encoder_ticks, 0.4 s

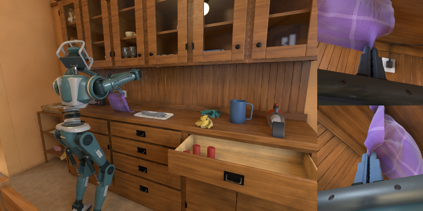R joints 109 33 -95 128 -115 91 -141, 444 -92 394, 65 -5 -76, -61 55 -57, 2. L joints 133 28 -122 124 73 -61 97, 468 81 393, 65 -5 -76, 8 100 0, 2. Torso joints 437. Base. Camera -851 -1266 599, 85 50 -20, 50 -87 -3
3286,2424,970,3503,744,3085,448,2,3564,2362,663,3463,2876,1355,3151,2,437,0,0,2048

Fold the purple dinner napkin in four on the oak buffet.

3253,2421,991,3520,864,3088,471,3,3546,2368,675,3479,3020,1350,3089,3,437,0,0,2048
